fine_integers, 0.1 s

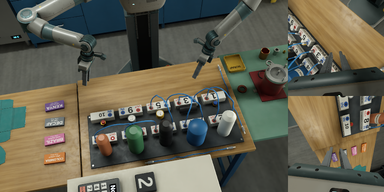R 507 -401 1024, 14 -25 -96, 91 -36 23, 28. L 506 231 913, 18 -34 -92, -75 56 -35, 28. Base. Camera 1499 -174 2326, -54 5 -84, 16 99 -5
50718,-40081,102414,23738,15796,-295,2783,50580,23119,91267,-13327,27587,-6148,2785,0,0,0

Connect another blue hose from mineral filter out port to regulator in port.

49181,-39821,102744,22637,16688,-1783,2783,50143,28126,90218,-10370,29151,-4699,2785,-4,-2,-2
